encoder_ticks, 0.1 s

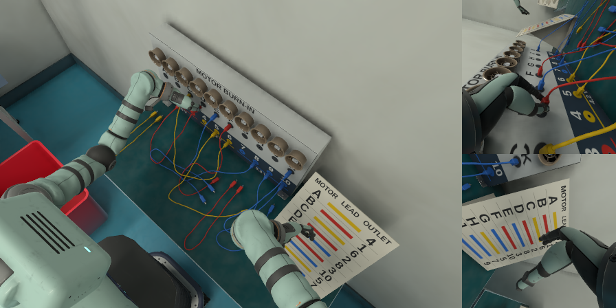R joints 126 73 -114 129 -151 111 -140, 460 -297 285, -10 -56 -82, 98 -18 0, 81, tips 13 -10 103, 18 89 104, 3 90 105. L joints 49 25 16 73 97 -100 -57, 647 252 186, 55 -20 -81, -11 95 -31, 2, tips 11 -29 105, 14 -49 107, 5 -38 53. Torso joints 227. Base. Camera 230 -235 1075, 36 27 -89, 66 -75 4
3486,2883,751,3510,335,3315,460,81,13,-10,103,18,89,104,3,90,105,2602,2329,2234,2882,3154,912,1404,2,11,-29,105,14,-49,107,5,-38,53,227,0,0,2048

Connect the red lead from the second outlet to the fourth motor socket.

3486,2883,751,3510,334,3315,461,81,13,-10,103,18,89,104,3,90,105,2606,2331,2230,2879,3147,912,1413,0,14,-43,101,16,-34,101,5,-38,53,227,0,0,2048
